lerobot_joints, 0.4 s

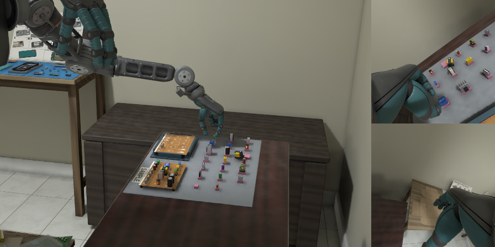R joints 97 24 -70 82 -118 93 -127, 632 -71 506, 0 0 -100, 100 0 0, 96, tips 15 -12 123, 21 106 124, 4 106 125, -13 107 122. L joints -29 45 40 75 63 -46 -17, 308 764 48, 0 0 -100, -89 -45 0, 13, tips 15 -28 124, 15 -67 126, 6 -44 74, -10 -40 66. Torso joints 443. Base. Camera 1262 -611 682, -58 74 -34, 78 62 2
{"right_j1.pos": 97.5, "right_j2.pos": 23.7, "right_j3.pos": -70.1, "right_j4.pos": 82.5, "right_j5.pos": -117.5, "right_j6.pos": 92.9, "right_j7.pos": -126.7, "right_grip.pos": 100, "right_thumb_x.pos": 15.0, "right_thumb_y.pos": -12.0, "right_thumb_z.pos": 123.1, "right_index_x.pos": 21.1, "right_index_y.pos": 105.6, "right_index_z.pos": 124.2, "right_middle_x.pos": 4.0, "right_middle_y.pos": 106.3, "right_middle_z.pos": 125.3, "right_ring_x.pos": -12.5, "right_ring_y.pos": 106.7, "right_ring_z.pos": 121.6, "left_j1.pos": -29.0, "left_j2.pos": 45.0, "left_j3.pos": 40.2, "left_j4.pos": 74.6, "left_j5.pos": 62.9, "left_j6.pos": -46.1, "left_j7.pos": -17.2, "left_grip.pos": 13, "left_thumb_x.pos": 14.7, "left_thumb_y.pos": -27.5, "left_thumb_z.pos": 124.1, "left_index_x.pos": 14.8, "left_index_y.pos": -67.2, "left_index_z.pos": 126.0, "left_middle_x.pos": 6.5, "left_middle_y.pos": -43.6, "left_middle_z.pos": 74.5, "left_ring_x.pos": -10.1, "left_ring_y.pos": -40.3, "left_ring_z.pos": 65.8, "t1.pos": 443.3, "forward.pos": 0.0, "left.pos": 0.0, "turn_left.pos": 0.0}

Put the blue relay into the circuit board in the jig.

{"right_j1.pos": 97.4, "right_j2.pos": 23.7, "right_j3.pos": -70.1, "right_j4.pos": 82.6, "right_j5.pos": -117.5, "right_j6.pos": 92.9, "right_j7.pos": -126.6, "right_grip.pos": 100, "right_thumb_x.pos": 14.9, "right_thumb_y.pos": -12.0, "right_thumb_z.pos": 123.1, "right_index_x.pos": 21.1, "right_index_y.pos": 105.6, "right_index_z.pos": 124.3, "right_middle_x.pos": 3.9, "right_middle_y.pos": 106.3, "right_middle_z.pos": 125.3, "right_ring_x.pos": -12.6, "right_ring_y.pos": 106.7, "right_ring_z.pos": 121.6, "left_j1.pos": -26.2, "left_j2.pos": 44.6, "left_j3.pos": 37.0, "left_j4.pos": 72.0, "left_j5.pos": 62.1, "left_j6.pos": -44.1, "left_j7.pos": -17.7, "left_grip.pos": 13, "left_thumb_x.pos": 14.6, "left_thumb_y.pos": -28.0, "left_thumb_z.pos": 124.1, "left_index_x.pos": 15.4, "left_index_y.pos": -67.5, "left_index_z.pos": 126.1, "left_middle_x.pos": 6.4, "left_middle_y.pos": -43.1, "left_middle_z.pos": 74.6, "left_ring_x.pos": -10.1, "left_ring_y.pos": -39.9, "left_ring_z.pos": 65.4, "t1.pos": 443.3, "forward.pos": 0.0, "left.pos": -0.1, "turn_left.pos": 0.0}
